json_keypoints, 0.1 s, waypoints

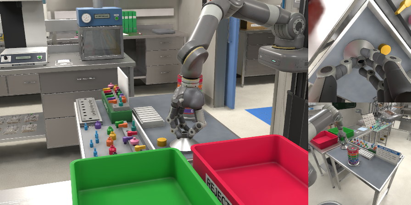R 652 388 65, 5 -6 -100, 69 -72 8, 21, tips 0 -19 174, 30 10 174, 0 26 179, -30 9 174. Base. Camera 962 1497 539, -17 -94 -30, -98 18 -1
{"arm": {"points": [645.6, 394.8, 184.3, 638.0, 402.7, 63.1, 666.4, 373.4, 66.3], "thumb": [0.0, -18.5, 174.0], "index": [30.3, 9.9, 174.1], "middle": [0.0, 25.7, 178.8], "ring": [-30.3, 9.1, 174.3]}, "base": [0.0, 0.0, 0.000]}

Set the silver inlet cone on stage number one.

{"arm": {"points": [645.0, 389.7, 218.1, 642.2, 392.7, 97.5, 660.4, 373.8, 99.4], "thumb": [0.0, -11.8, 171.8], "index": [30.3, 13.3, 175.9], "middle": [0.0, 11.8, 175.1], "ring": [-30.3, 12.6, 176.1]}, "base": [0.0, 0.0, 0.001]}
